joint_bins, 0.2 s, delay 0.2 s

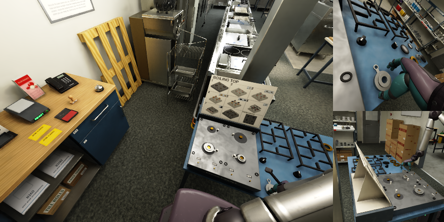R joints 51 59 1 112 1 -29 -2, 374 -346 42, 0 0 -100, 64 -76 0, 76, tips 15 2 125, 24 93 126, 6 93 126, -10 40 65, -22 39 59. Torso joints 822. Base. Camera 15 179 885, 62 23 -75, 35 -94 0

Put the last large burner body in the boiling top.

128 132 128 126 127 126 128 209 128 128 128 128 129 128 128 128 128 128 128 128 128 128 128 128 128 128 128
